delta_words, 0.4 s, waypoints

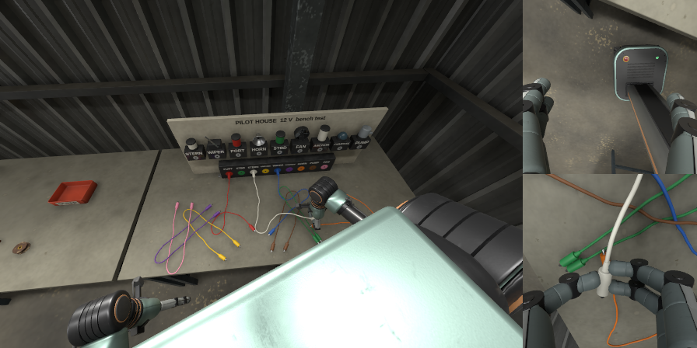R 225 721 296, 10 99 0, 0 0 100, 6, tips 0 -18 130, 12 6 133, -12 5 133. L -302 667 -19, 1 100 0, 93 -1 36, 126, tips 0 75 145, 12 -74 147, -12 -74 147. Base. Head -26 53. Camera 799, 0 80 60, 100 0 0

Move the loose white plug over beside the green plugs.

R left 51 down 45 near 36 cw 6 close 6t500522486i500481487m500480486 L left 1 near 1
